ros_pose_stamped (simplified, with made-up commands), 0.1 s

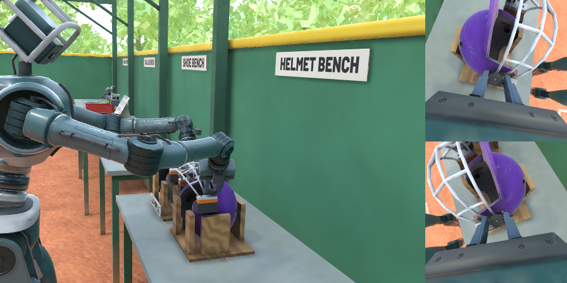R 594 -96 240, 9 56 -82, 99 -16 1, 33. L 590 134 238, 2 -57 -82, -100 -2 -1, 33. Base. Camera 148 -1361 640, 32 93 -18, 95 -32 3
right_pose: {position: {x: 0.5939, y: -0.0964, z: 0.2404}, orientation: {x: -0.725, y: -0.621, z: -0.229, w: 0.192}}
right_gripper: {position: 0.0332}
left_pose: {position: {x: 0.5897, y: 0.1335, z: 0.2383}, orientation: {x: 0.681, y: -0.669, z: 0.216, w: 0.204}}
left_gripper: {position: 0.0331}
base: {forward: 0.0000, left: 0.0000, turn_left: 0.000}

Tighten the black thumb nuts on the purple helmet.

right_pose: {position: {x: 0.5939, y: -0.0963, z: 0.2407}, orientation: {x: -0.722, y: -0.624, z: -0.228, w: 0.193}}
right_gripper: {position: 0.0402}
left_pose: {position: {x: 0.5906, y: 0.1332, z: 0.2393}, orientation: {x: 0.685, y: -0.668, z: 0.215, w: 0.199}}
left_gripper: {position: 0.0401}
base: {forward: 0.0000, left: 0.0001, turn_left: 0.000}
